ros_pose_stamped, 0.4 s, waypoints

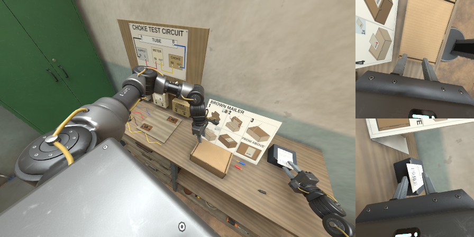R 705 -274 88, 80 52 -31, 34 4 94, 37. L 524 186 162, 3 -26 -97, -100 -10 0, 40. Base. Camera 114 49 753, 55 43 -72, 62 -79 0
right_pose: {position: {x: 0.7046, y: -0.2741, z: 0.0884}, orientation: {x: 0.438, y: 0.680, z: 0.537, w: 0.239}}
right_gripper: {position: 0.0371}
left_pose: {position: {x: 0.5241, y: 0.1858, z: 0.1621}, orientation: {x: 0.734, y: -0.667, z: 0.097, w: 0.087}}
left_gripper: {position: 0.0401}
base: {forward: 0.0000, left: 0.0000, turn_left: 0.000}

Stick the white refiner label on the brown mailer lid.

right_pose: {position: {x: 0.7049, y: -0.2739, z: 0.0891}, orientation: {x: 0.438, y: 0.680, z: 0.537, w: 0.239}}
right_gripper: {position: 0.0001}
left_pose: {position: {x: 0.5240, y: 0.1859, z: 0.1621}, orientation: {x: 0.734, y: -0.667, z: 0.097, w: 0.087}}
